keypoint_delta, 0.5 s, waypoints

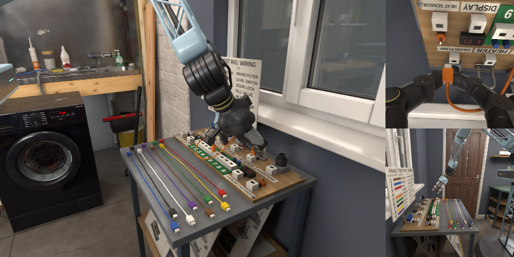R 171 305 627, 52 81 27, -47 0 88, 9, tips 0 -21 175, 30 104 171, 0 12 178, -30 104 172. Base. Camera 447, -1 36 93, 100 2 0

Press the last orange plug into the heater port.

R527490609494501514503500497t500520492i500490505m500469483r500490505 B500500500
